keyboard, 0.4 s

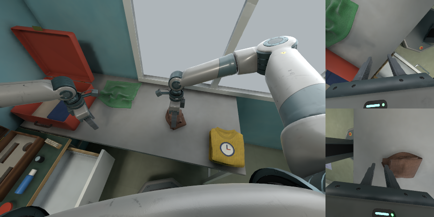R 64 660 363, 0 96 -27, 18 26 95, 34. L -363 619 340, 0 100 0, 55 0 -83, 58. Base. Head -8 55. Camera 937, 0 82 57, 100 0 0

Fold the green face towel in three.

R> a93 r24 w46 i5 e15 l2 z9
